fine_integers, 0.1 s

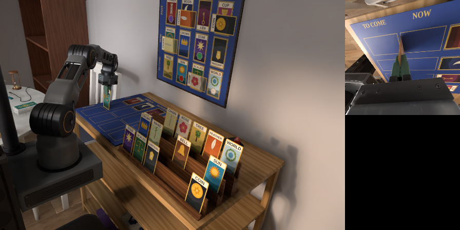R 477 403 107, -13 0 -99, 99 0 -13, 0. Base. Camera -162 -832 635, 62 65 -44, 75 -66 6
47650,40263,10672,-21560,-21485,1454,0,0,0,0

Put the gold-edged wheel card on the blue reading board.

47777,40255,10567,-21490,-21420,1477,0,-8,0,-6
